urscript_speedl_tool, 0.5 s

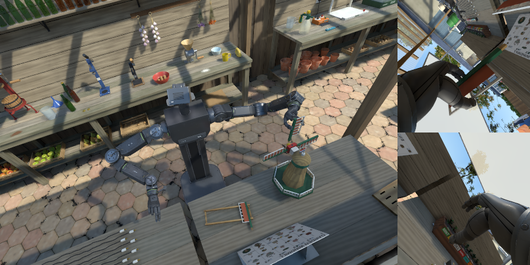R -389 1107 409, -2 66 -75, 40 -68 -61, 67, tips 13 -1 105, 20 79 105, 5 79 105, -9 34 55, -18 33 50. L 395 806 723, 24 1 -97, 97 -1 24, 51, tips 12 -7 105, 19 -71 105, 5 -71 105, -9 -36 47, -18 -35 43. Base. Camera 1408, -10 73 67, 99 14 0

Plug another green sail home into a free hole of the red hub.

speedl(in_tool([-0.001, 0.000, 0.000, 0.00, 0.00, 0.00]), a=5) # right
rq_move(42) # right
set_thumb([0.000, 0.000, 0.000]) # right
set_index([0.000, 0.000, 0.000]) # right
set_middle([0.000, 0.000, 0.000]) # right
set_ring([0.000, 0.000, 0.000]) # right
set_little([0.000, 0.000, 0.000]) # right
speedl(in_tool([-0.001, -0.001, -0.001, 0.00, 0.00, 0.00]), a=5) # left
rq_move(141) # left
set_thumb([0.000, 0.000, 0.000]) # left
set_index([0.000, 0.000, 0.000]) # left
set_middle([0.000, 0.000, 0.000]) # left
set_ring([0.000, 0.000, 0.000]) # left
set_little([0.000, 0.000, 0.000]) # left
set_base([0.018, 0.062, 0.188])
